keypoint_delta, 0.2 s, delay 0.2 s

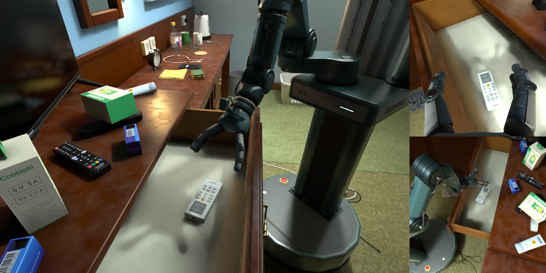R 17 355 443, -50 59 -63, -78 0 63, 106, tips 0 -63 122, 10 62 123, -10 62 123. Camera 1240, -1 56 83, 100 3 0

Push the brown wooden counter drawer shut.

R614491451433494513486495562t500499500i500500500m500500500
